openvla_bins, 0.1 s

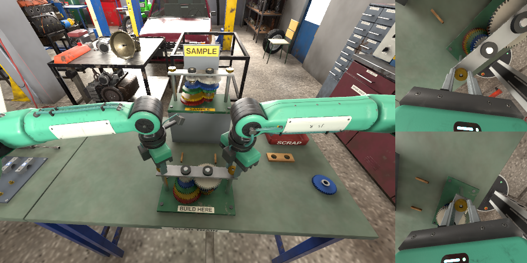R 113 120 508, 0 73 69, 52 59 -62, 29. L -118 113 516, 0 73 68, 56 57 -60, 29. Base. Camera 605, 0 -73 -68

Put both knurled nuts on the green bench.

128 128 128 128 98 98 0 128 128 128 128 97 99 0 128 128 128
